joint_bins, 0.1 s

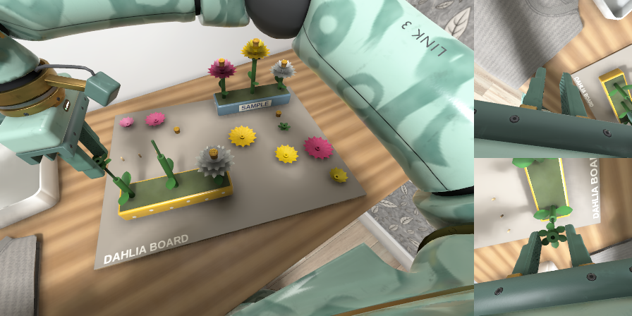R joints 122 -6 -93 79 -106 107 -31, 458 106 964, 0 0 -100, -99 16 0, 34. L joints 141 77 -96 125 -119 139 -144, 380 343 1031, 0 0 -100, 61 -79 0, 21. Torso joints 204. Base. Head -24 54. Camera 195 -30 1227, 54 -24 -81, -41 -91 0

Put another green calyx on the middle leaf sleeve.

126 128 127 129 127 126 130 72 128 128 128 128 128 128 128 49 128 128 128 128 128 128
